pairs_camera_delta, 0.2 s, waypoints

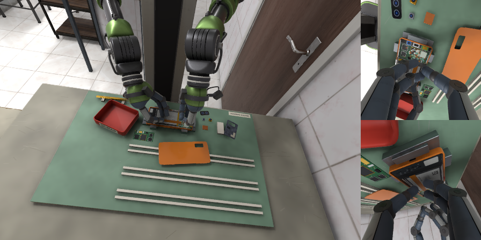R -64 -14 606, 52 58 63, 33 -82 47, 8, tips 0 -13 145, 12 12 147, -12 12 147. L 16 -10 580, -22 52 83, 12 86 -50, 0, tips 0 10 144, 12 -12 148, -12 1 143. Base. Camera 1388, 13 -56 -82

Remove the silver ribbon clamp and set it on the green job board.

R: position x=-1 y=+3 z=+10 rotation rx=+0.1 ry=-0.3 rz=+0.2 grip=+4 thumb thumb_x=+0 thumb_y=+0 thumb_z=+0 index index_x=+0 index_y=+8 index_z=+4 middle middle_x=+0 middle_y=+0 middle_z=+0 | L: position x=+24 y=+16 z=-2 rotation rx=+1.3 ry=-5.6 rz=-8.2 thumb thumb_x=+0 thumb_y=-7 thumb_z=-3 index index_x=+0 index_y=+12 index_z=-5 middle middle_x=+0 middle_y=-2 middle_z=+1 | base forward=+0 left=+0 turn_left=+0.0
